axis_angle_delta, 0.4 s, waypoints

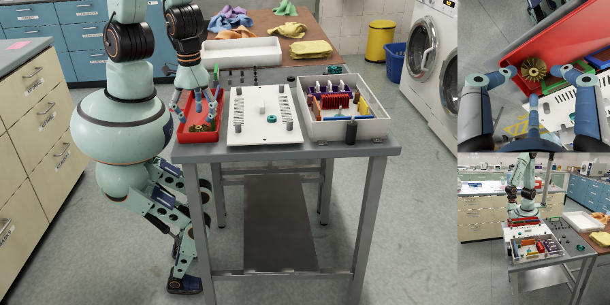R 164 -207 59, 0 0 -100, 90 43 0, 63, tips 0 -40 146, 35 20 146, -34 20 146. Base. Camera 276 -1119 513, -3 84 -54, 100 -1 -7

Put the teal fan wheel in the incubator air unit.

position: 4.4 3.5 3.3; rotation: 0.06 0.03 -1.00 5.4; gripper: 7.1; thumb: 0.0 -0.4 0.0; index: 0.3 0.2 0.0; middle: -0.4 0.2 0.0
base: 0.0 0.0 0.0
